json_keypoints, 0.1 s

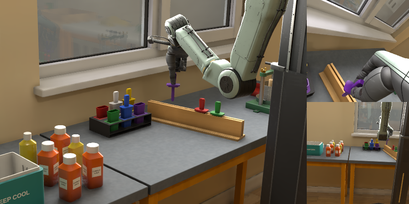R 57 -527 199, -1 1 -100, -65 -76 0, 0, tips 19 43 148, 22 69 150, 8 53 78, -13 50 70. Base. Camera 1183 1103 702, -51 -81 -29, -85 53 3
{"arm": {"points": [58.1, -528.3, 319.5, 63.6, -519.9, 199.5, 50.6, -535.1, 199.5], "thumb": [19.2, 43.5, 148.4], "index": [21.6, 69.2, 150.1], "middle": [8.0, 53.1, 77.6], "ring": [-13.4, 49.6, 69.6]}, "base": [0.0, 0.0, 0.000]}

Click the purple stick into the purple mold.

{"arm": {"points": [92.4, -542.9, 327.3, 96.5, -533.9, 207.3, 87.8, -551.9, 207.4], "thumb": [20.4, 55.5, 144.7], "index": [23.5, 57.3, 146.1], "middle": [8.0, 53.8, 76.2], "ring": [-13.4, 50.3, 68.1]}, "base": [0.1, 0.0, 0.000]}
